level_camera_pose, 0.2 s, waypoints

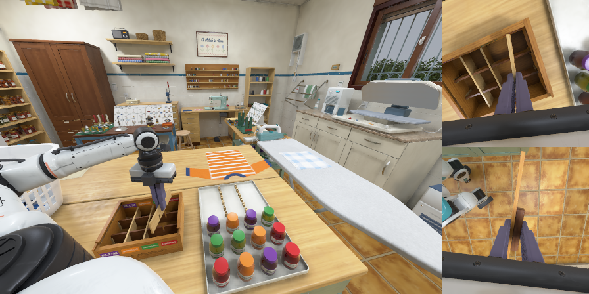R 402 244 -119, 0 100 0, 100 0 2, 19. L -215 413 395, 0 100 0, 100 0 -4, 4. Base. Head 46 25. Camera 540, 0 42 91, 100 0 0
R600561220500600500600500502019 L446603349500600500600500496004 B500500500 E500500

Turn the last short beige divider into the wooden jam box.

R600561220500600500600500502000 L446608348500600500600500505000 E499500
